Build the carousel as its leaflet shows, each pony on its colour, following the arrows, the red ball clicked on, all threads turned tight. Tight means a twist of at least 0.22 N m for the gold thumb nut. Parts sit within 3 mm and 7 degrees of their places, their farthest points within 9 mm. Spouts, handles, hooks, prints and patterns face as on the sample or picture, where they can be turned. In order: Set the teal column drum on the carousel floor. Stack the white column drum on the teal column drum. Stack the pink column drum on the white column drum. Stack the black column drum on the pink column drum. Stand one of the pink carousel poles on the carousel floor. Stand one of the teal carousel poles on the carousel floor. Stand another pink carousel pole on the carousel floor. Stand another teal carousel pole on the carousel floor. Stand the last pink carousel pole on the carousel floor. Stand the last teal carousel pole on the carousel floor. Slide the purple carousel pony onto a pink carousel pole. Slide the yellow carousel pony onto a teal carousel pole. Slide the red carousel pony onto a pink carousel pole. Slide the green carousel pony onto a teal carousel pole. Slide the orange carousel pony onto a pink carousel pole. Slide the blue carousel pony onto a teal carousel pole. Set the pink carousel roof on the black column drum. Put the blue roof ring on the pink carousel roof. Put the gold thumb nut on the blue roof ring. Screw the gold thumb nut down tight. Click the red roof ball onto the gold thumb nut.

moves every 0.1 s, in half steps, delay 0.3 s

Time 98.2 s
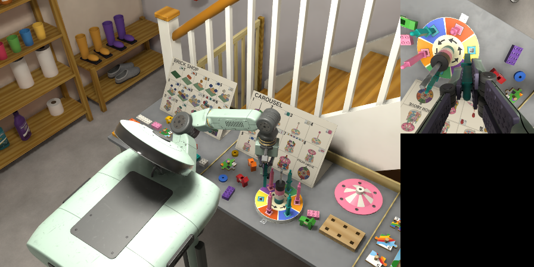C542 R540806535500600500402500521011e461773569

R498544502500498500500
R498518500
hold
hold
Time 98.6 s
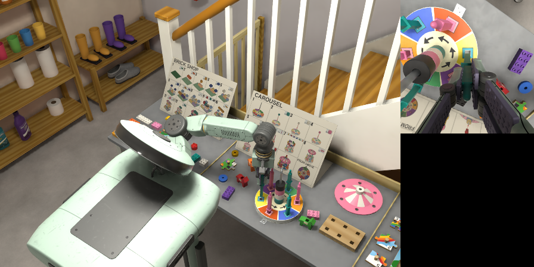C542 R539821536500600500401500517011e457777570

hold
R500508500
R500518500
R500526500
R500528500
